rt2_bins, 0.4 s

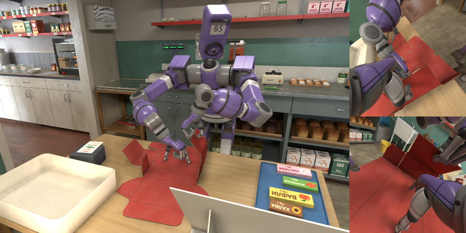R 516 -37 12, 0 0 -100, -12 99 0, 72, tips 15 -12 123, 15 105 124, 6 44 74, -10 40 66. L 498 48 126, -4 31 -95, -13 94 32, 0, tips 17 -35 107, 19 -51 108, 6 -45 62, -10 -43 55. Base. Camera 1382 333 580, -86 -37 -34, -39 92 -3

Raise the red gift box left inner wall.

0 128 128 129 128 128 128 144 128 134 119 128 124 128 128 128 128 128 128 128 127 140 130 121 127 127 244 128 133 129 127 122 129 128 128 128 128 128 128 128 128 128
